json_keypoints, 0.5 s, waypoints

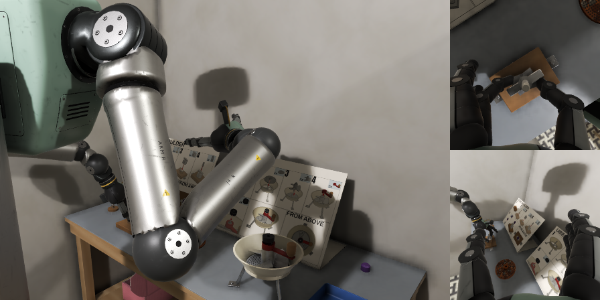R 433 -260 409, 76 64 -7, 64 -72 26, 126, tips 0 -75 145, 23 74 147, 0 74 147, -23 74 147. L 563 112 44, 25 -37 -89, -85 -53 -2, 30, tips 0 25 145, 23 -78 145, 0 -23 146, -23 -79 145. Base. Camera -503 -610 621, 92 31 -25, 32 -95 0
{"right": {"points": [341.8, -337.3, 418.0, 386.5, -207.1, 390.2, 479.7, -312.9, 428.7], "thumb": [0.0, -75.3, 145.1], "index": [23.0, 73.6, 146.7], "middle": [0.0, 73.6, 146.7], "ring": [-23.0, 73.6, 146.7]}, "left": {"points": [532.3, 156.3, 151.1, 541.3, 98.3, 43.5, 584.0, 124.8, 44.4], "thumb": [0.0, 24.8, 144.7], "index": [23.0, -78.3, 145.0], "middle": [0.0, -23.2, 146.5], "ring": [-23.0, -79.2, 144.9]}, "base": [0.0, 0.0, 0.000]}

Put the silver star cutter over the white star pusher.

{"right": {"points": [342.4, -337.3, 417.7, 387.2, -207.1, 389.9, 480.3, -312.8, 428.6]}, "left": {"points": [532.5, 155.2, 150.3, 539.5, 96.9, 42.3, 585.1, 125.3, 43.3], "thumb": [0.0, 26.9, 144.8], "index": [23.0, -78.0, 145.1], "middle": [0.0, -25.1, 146.5], "ring": [-23.0, -79.1, 145.0]}, "base": [0.1, 0.1, 0.000]}
